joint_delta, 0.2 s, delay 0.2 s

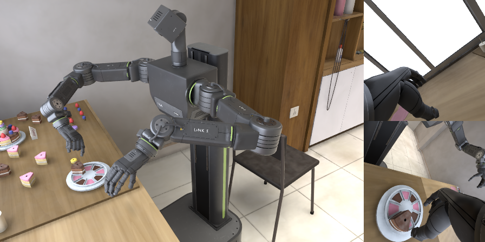R joints 90 48 -96 92 124 -64 -86, 510 -140 930, 20 9 -98, -43 90 -1, 36, tips 12 6 104, 13 72 105, 5 36 62, -8 34 55, -18 33 49. L joints 95 80 -84 122 51 -59 55, 543 331 1071, 37 2 -93, -93 -5 -37, 60, tips 13 -3 105, 17 -76 105, 4 -75 105, -10 -76 102, -23 -77 91. Torso joints 684. Base. Camera 798 956 1642, -53 -69 -50, -77 63 -5

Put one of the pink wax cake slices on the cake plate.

R510500508501504487509501t500499500i500500500m500500500r500500500l501500502 Lt500500500i500500500m500500500r500500500l500501500 B500500500
